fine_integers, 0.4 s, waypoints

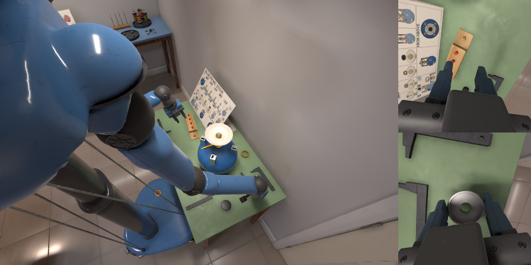R 452 -433 61, 28 0 -96, 1 -100 0, 58. L 413 112 249, 28 -9 -96, -91 28 -29, 38. Base. Camera 34 -486 1046, 39 45 -80, 72 -69 -4
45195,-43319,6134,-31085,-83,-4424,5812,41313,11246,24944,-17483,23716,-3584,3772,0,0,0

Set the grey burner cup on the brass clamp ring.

44777,-38122,19317,-30970,-941,-4497,5030,41284,11272,24956,-17482,23713,-3593,3772,-1,11,0
